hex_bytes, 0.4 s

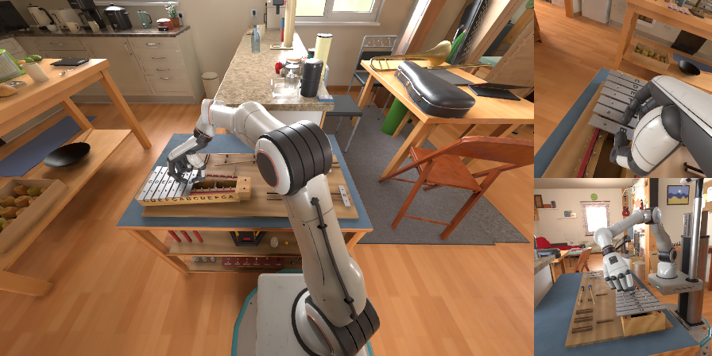R -303 538 458, 2 95 -32, -100 4 4, 7, tips 25 46 155, 26 84 157, 9 64 89, -14 61 79, -31 59 72. Base. Head 0 48. Camera 1348, 0 74 67, 100 0 0

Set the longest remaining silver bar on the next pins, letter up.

800800800800800800E747FF7D78007F98417FC800800800800800800800800800800800800800800
